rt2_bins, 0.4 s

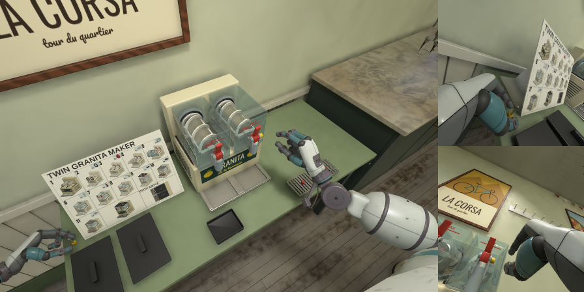R 609 -367 285, 97 14 -22, 24 -12 96, 8, tips 21 38 153, 24 79 155, 9 54 93. L 777 455 25, -24 -84 -48, -97 23 7, 12, tips 22 -35 153, 23 -81 155, 9 -55 93. Base. Camera 255 80 869, 58 -31 -75, -50 -86 -2

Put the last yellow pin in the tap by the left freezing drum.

0 128 128 128 128 128 128 237 128 128 128 128 128 128 128 128 128 127 127 127 132 125 128 229 128 128 128 128 128 128 128 128 128 128 128 128
